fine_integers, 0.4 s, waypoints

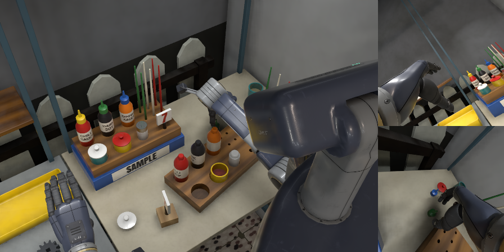R 485 -476 60, 0 0 -100, 26 -97 0, 50, tips 15 14 125, 23 79 125, 6 80 125, -10 40 66, -21 39 60. L 507 79 254, 75 -43 -50, -43 25 -87, 96, tips 15 12 123, 21 -106 124, 4 -106 125, -13 -107 122, -28 -104 102. Base. Camera 2 336 1070, 39 -54 -75, -81 -59 0
48523,-47604,5986,-31146,-4052,74,5012,1514,1423,12461,2339,7913,12539,582,7957,12509,-982,4013,6570,-2122,3896,5951,50736,7941,25445,-11759,20421,-11816,9600,1504,1204,12307,2110,-10571,12422,400,-10625,12528,-1254,-10687,12156,-2815,-10439,10221,0,0,0

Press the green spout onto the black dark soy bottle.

48507,-47564,3148,-31146,-4057,99,3872,1519,2000,12461,2339,7162,12542,631,7269,12508,-990,4082,6506,-2095,3890,5957,50750,7928,25442,-11758,20422,-11811,9600,1504,1198,12309,2110,-10565,12424,400,-10619,12530,-1254,-10689,12155,-2815,-10437,10222,-15,-7,-1
